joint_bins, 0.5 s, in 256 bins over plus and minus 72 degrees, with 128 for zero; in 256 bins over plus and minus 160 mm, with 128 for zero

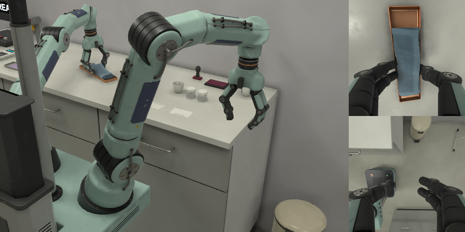R joints 21 -7 0 104 -46 91 49, 385 -475 182, 0 0 -100, -5 -100 0, 58, tips 0 -41 177, 15 39 178, -15 39 178. L joints 8 54 -21 34 -28 99 111, 762 469 42, 10 -3 -99, 94 -32 11, 46, tips 0 35 177, 15 -33 178, -15 -34 178. Torso joints 438. Camera -684 -843 766, 77 44 -46, 51 -86 2

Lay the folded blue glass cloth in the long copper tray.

128 128 128 128 128 128 128 97 128 128 128 128 128 128 128 128 128 128 128 128 127 128 129 127 95 128 131 128 128 125 128 128 125 128 128
